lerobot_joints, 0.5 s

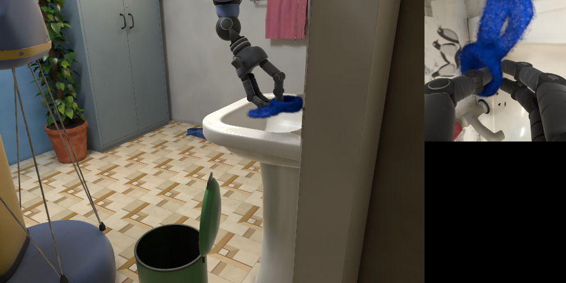R joints 99 28 -126 98 -79 -30 34, 860 -323 837, 40 -49 -78, -49 61 -63, 8, tips 0 -15 175, 15 16 178, -15 15 177. Torso joints 692. Camera 485 -1233 1084, 18 92 -36, 98 -21 -3
{"j1.pos": 99.2, "j2.pos": 28.4, "j3.pos": -125.7, "j4.pos": 98.3, "j5.pos": -78.7, "j6.pos": -30.0, "j7.pos": 34.5, "grip.pos": 5, "thumb_x.pos": 0.0, "thumb_y.pos": -15.0, "thumb_z.pos": 175.1, "index_x.pos": 15.2, "index_y.pos": 16.0, "index_z.pos": 177.6, "middle_x.pos": -15.2, "middle_y.pos": 15.4, "middle_z.pos": 177.3, "t1.pos": 692.3}

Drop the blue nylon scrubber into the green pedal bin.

{"j1.pos": 103.0, "j2.pos": 28.1, "j3.pos": -130.5, "j4.pos": 109.9, "j5.pos": -78.0, "j6.pos": -30.2, "j7.pos": 41.4, "grip.pos": 0, "thumb_x.pos": 0.0, "thumb_y.pos": -6.1, "thumb_z.pos": 172.0, "index_x.pos": 15.2, "index_y.pos": 8.1, "index_z.pos": 174.5, "middle_x.pos": -15.2, "middle_y.pos": 7.1, "middle_z.pos": 174.1, "t1.pos": 690.7}
